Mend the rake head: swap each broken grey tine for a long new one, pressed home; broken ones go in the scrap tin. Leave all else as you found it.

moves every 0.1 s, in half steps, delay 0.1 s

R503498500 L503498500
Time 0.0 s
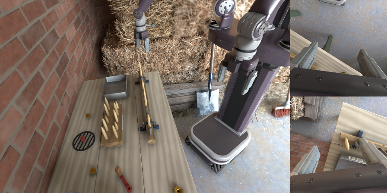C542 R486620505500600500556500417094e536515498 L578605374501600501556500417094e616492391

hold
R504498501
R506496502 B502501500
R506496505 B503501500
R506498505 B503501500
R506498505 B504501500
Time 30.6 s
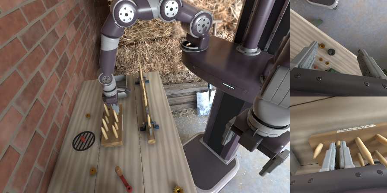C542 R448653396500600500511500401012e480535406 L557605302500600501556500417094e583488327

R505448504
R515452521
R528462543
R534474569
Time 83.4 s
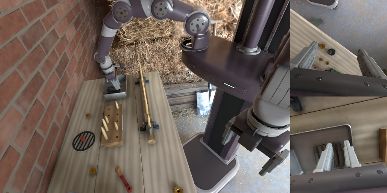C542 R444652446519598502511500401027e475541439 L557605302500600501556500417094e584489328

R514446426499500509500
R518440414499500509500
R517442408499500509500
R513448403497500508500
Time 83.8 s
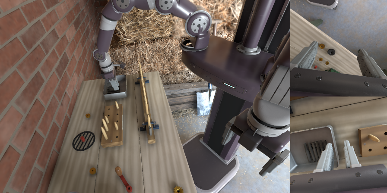C542 R446641431512599502511501401027e479528429 L557605302500600501556500417094e584489328

R514454399496500509500
R512466395497500510500
R510476394499500509500
R507490391497500508500
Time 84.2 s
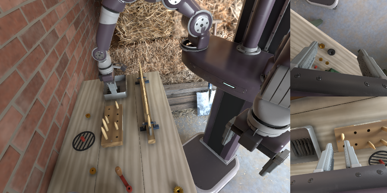C542 R448631409505600501511501401027e485518416 L557605302500600501556500417094e584489328

R505506390
R500524394498500503500
R494540399
R485556415
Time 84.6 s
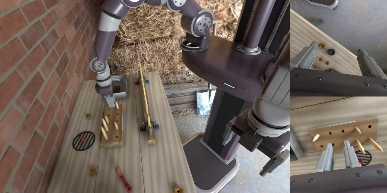C542 R448633385500600501512501401027e488521401 L558605302500600501556500417094e584489328

R476568434
R469574461
R466570483
R474552498
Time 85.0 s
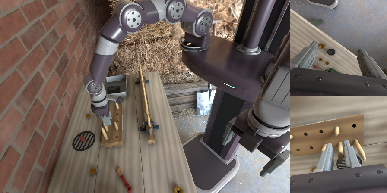C542 R443647370501600501512501401027e484539392 L558605301500600501556500417094e584489329

R485532504
R493514503
hold
hold
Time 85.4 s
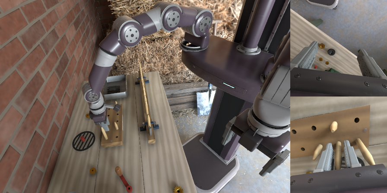C542 R439655370501600500512500401027e482549392 L558605302500600501556500417094e584489329

R502498501500500500473
hold
hold
hold
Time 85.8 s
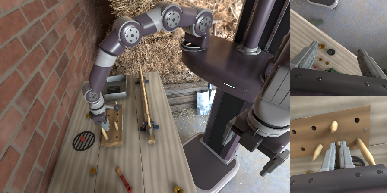C542 R439655370501600500512500401012e482549392 L558605302500600501556500417094e584489329

hold
hold
R500482500
R500462500
R503436500
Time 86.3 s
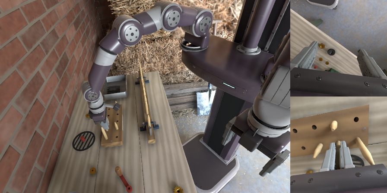C542 R438653370501600500512500401012e482547392 L557605302500600501556500417094e584489329

R509414501
R531406508
R557410514
R580428519
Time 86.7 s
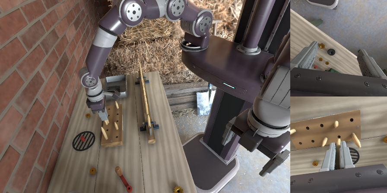C542 R443635370500600500512500401012e486531393 L557605302500600501556500417094e584489329

R596448520
R604474523501500498500
R607496526
R610512525
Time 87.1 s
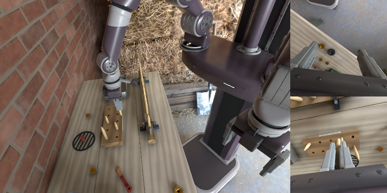C542 R464626375499600500512500401012e497513395 L558605302500600501556500417094e584489328

R607524526
R591534524
R575540519
R554544514
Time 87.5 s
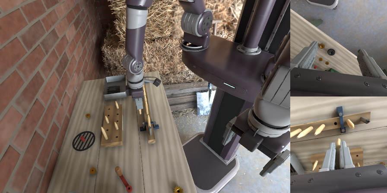C542 R485632379500600500511500401012e504509394 L558605302500600501556500417094e584489328

R535542510
R520538507
R508530503
R503516502
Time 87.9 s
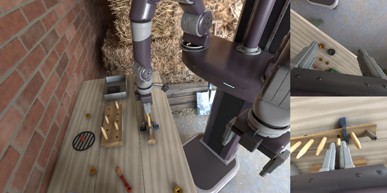C542 R492641380500600500511500401012e503516390 L557605301500600501556500417094e584489328

hold
hold
R502508501
R500518503
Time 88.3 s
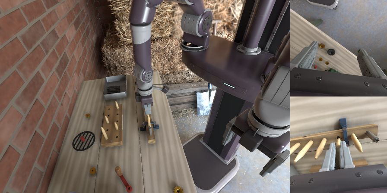C542 R492643380500600500511500401012e502518389 L558605302500600501556500417094e584489328

R500520503e485518489 Le502500501
R502516501
R502508501
hold
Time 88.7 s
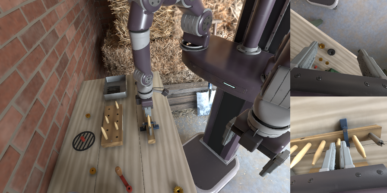C542 R492647381500600500511500401012e500521387 L557605302500600501556500417094e584489329

hold
hold
R502512501
R502524501
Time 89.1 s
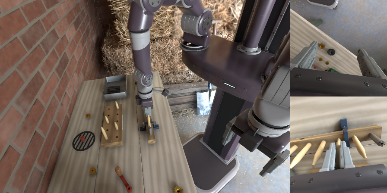C542 R492648381500600500511500401012e500522387 L558605302500600501556500417094e584489329

R502524501
R502520501
R502516501
R502512501
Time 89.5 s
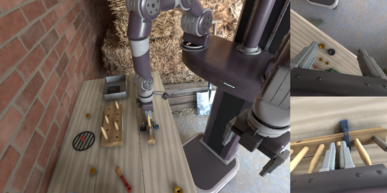C542 R492653381500600500511500401012e498527386 L557605302500600501556500417094e584489329

hold
hold
R502512501
hold
R502510501
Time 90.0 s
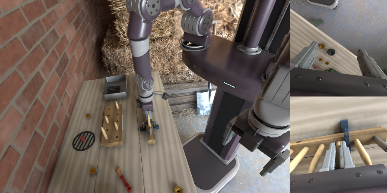C542 R492653381500600500511500401012e498527386 L558605302500600501556501417094e584489328

R502504501
R502496501
hold
hold
hold
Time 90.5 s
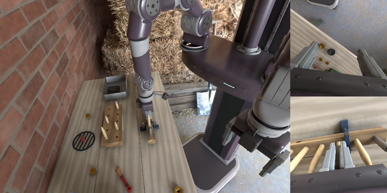C542 R492653381500600500511500401012e498527386 L557605301500600501556500417094e584489329

R503496500500500500515
hold
R502496501
hold
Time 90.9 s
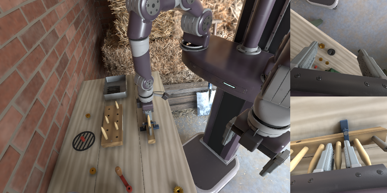C542 R492653381500600500512500401027e498527386 L558605302500600501556500417094e584489329

R510496503
R527490507
R544488500
R553490481
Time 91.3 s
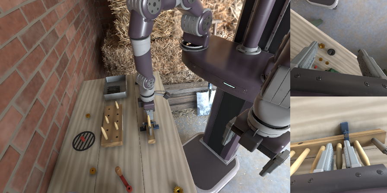C542 R494652381500600500511500401027e500526386 L557605302500600501556500417094e584489329

R550496457
R537502435
R518506424
R495508425
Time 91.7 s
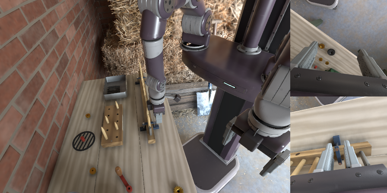C542 R504651372500600500511500401027e509525377 L558605302500600501556500417094e584489329

R474508440
R459506461
R457504481
R465502494
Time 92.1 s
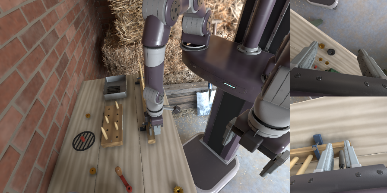C542 R501653359500600501511501401027e510529372 L558605301500600501556501417094e584489329

R477500501
hold
R499498502
R500498503499500502473
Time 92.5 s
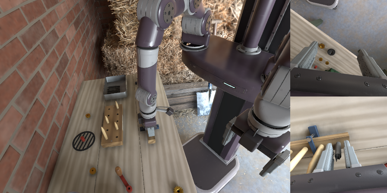C542 R494653358501600500511500401027e507530374 L558605302500600501556501417094e584489329

hold
hold
hold
hold
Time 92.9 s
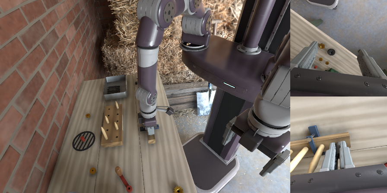C542 R494653358500600500511500401012e507530374 L558605302500600501556500417094e584489329

hold
R500488500
R500474500
R500448500
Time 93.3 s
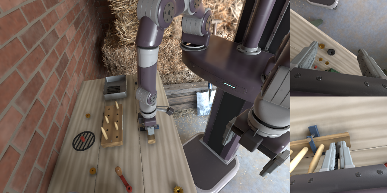C542 R494653358500600500511500401012e507530374 L557605301500600501556501417094e584489329

R497436500
R478440506
R456454517
R443472535
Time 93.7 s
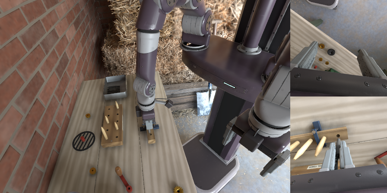C542 R493642358499600499512499401012e508519378 L558605302500600501556501417094e584489329

R437488553
R439502574
R444512591
R451516598
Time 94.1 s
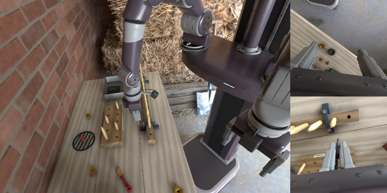C542 R480637367500600499512499401012e500517388 L557605301500600501556501417094e584489329

R456516602
R458512603
R460510604
R461506605503500500500
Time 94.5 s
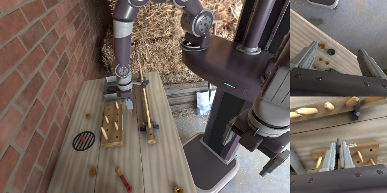C542 R468641392500600499512499401012e491519402 L558605302500600501556501417094e584489329

R461500605502500497500
R462498601502500494500
R460498600503500492500
R460496597504500491500
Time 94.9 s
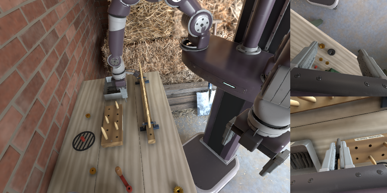C542 R459642414503600499512499401012e485521419 L558605302500600501556501417094e584489329

R462496594504500491500
R466498589503500490500
R468500585504500488500
R471500578504500488500
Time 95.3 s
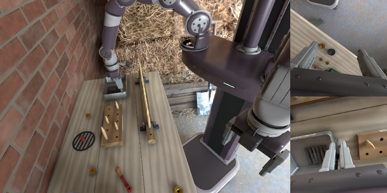C542 R451641435511599500511499401012e481526433 L557605302500600501556501417094e584489329

R474502567503500492500
R477502555504500495500
R485502541502500497500
R494500523501500498500
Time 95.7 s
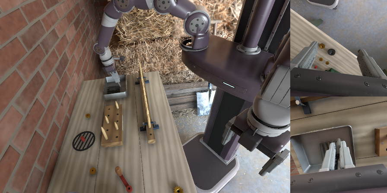C542 R445642449518598501511499401012e479533441 L557605302500600501556500417094e584489329

hold
hold
hold
R503498500
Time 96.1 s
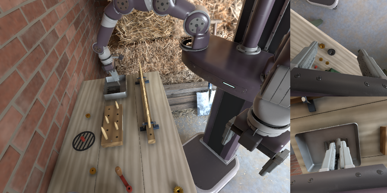C542 R444642453519598502511500401012e478534443 L557605302500600501556500417094e584489329

R503502500
R503522500
R503542500
R503546500
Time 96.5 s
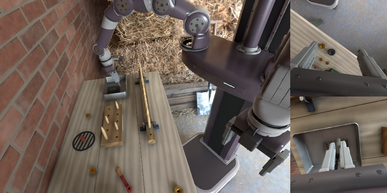C542 R444646453519598502511500401012e478536443 L557605302500600501556500417094e584489329

R503538500500500500515
R503520500
R503504500
R503498500
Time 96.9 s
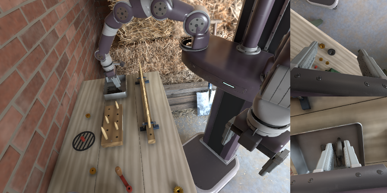C542 R444653453519598502511500401027e476543443 L557605302500600501556500417094e584489329

hold
hold
hold
R506492482
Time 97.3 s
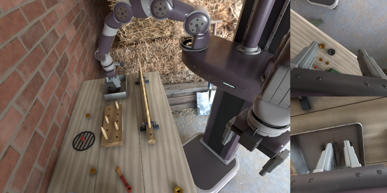C542 R444653453519598502511500401027e476543443 L557605302500600501556500417094e584489329

R508486459500500503500
R512478432501500506500
R516472410500500507500
R517468401497500508500
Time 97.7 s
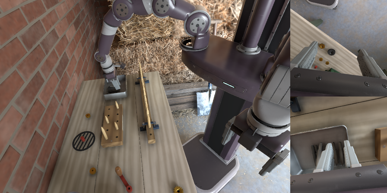C542 R445649442516599502511501401027e476539438 L557605302500600501556500417094e584489329

R518470397497500508500
R516472396499500509500
R514472395497500510500
R514474392496500509500
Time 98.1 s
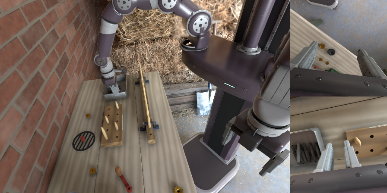C542 R448643419509600502511501401027e480530423 L557605302500600501556500417094e584489329

R513478393497500508500
R511482392499500509500
R510484391497500508500
R508490390496500505500
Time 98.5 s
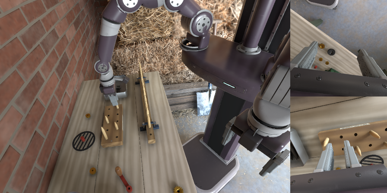C542 R450639395502600501511501401027e484525408 L557605302500600501556500417094e584489329

R504496389498500503500
R500506391
R496516393
R488532410
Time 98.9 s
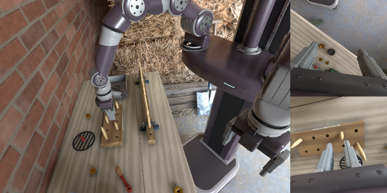C542 R450639374500600501511501401027e488528394 L558605302500600501556500417094e584489329

R479544430
R469554458
R466556483
R471542496
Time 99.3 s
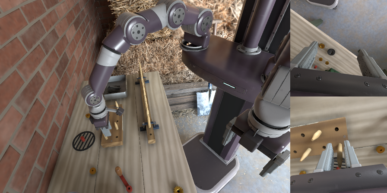C542 R444650357501600501512501401027e487544385 L558605301500600501556500417094e584489329

R480526503
R490512503
hold
hold
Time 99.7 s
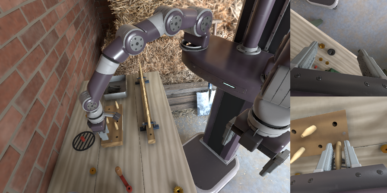C542 R440655357501600500511500401027e485553386 L558605302500600501556500417094e584489329

R502498501499500502473
hold
hold
R502498501500500500500
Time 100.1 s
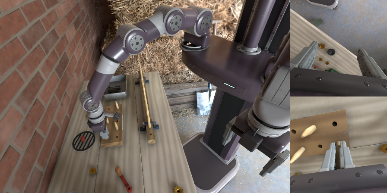C542 R440655357500600500511500401012e485553386 L558605302500600501556500417094e584489329

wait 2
R502482501
R500466500
R500456500
R504452501
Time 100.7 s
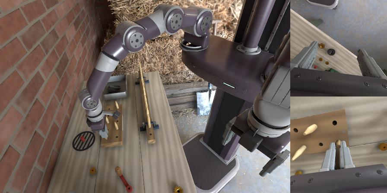C542 R440652357500600500511500401012e485550386 L557605302500600501556500417094e584489329

R523454502
R546464501
R569474503
R591484504
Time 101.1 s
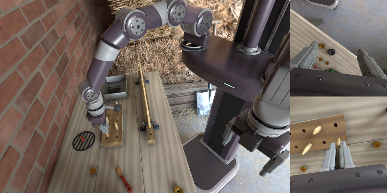C542 R445642357500600500511500401012e488539386 L557605302500600501556500417094e584489329

R604492503
R610498505
R611502506
R610504505
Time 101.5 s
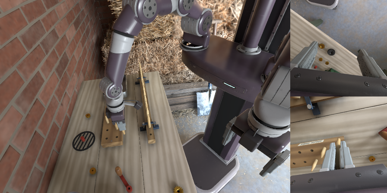C542 R466641357499600500511500401012e497527383 L558605302500600501556500417094e584489329

R603506505
R591506507
R567504506
R541504505
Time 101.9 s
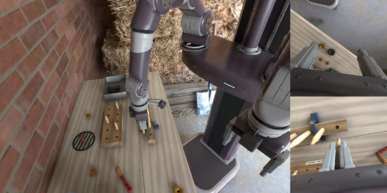C542 R489642358499600500511500401012e507521379 L558605302500600501556500417094e584489329

R519502501
hold
hold
hold
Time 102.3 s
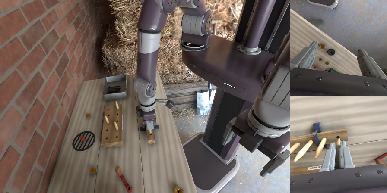C542 R494642358500600500511500401012e510521377 L558605301500600501556501417094e584489329

R502508504
R502518504
R502520504
R502516501
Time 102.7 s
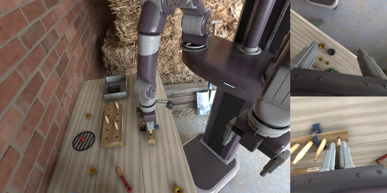C542 R494644358500600500511500401012e509523377 L558605302500600501556501417094e584489329

R502508501
hold
R502500501
hold
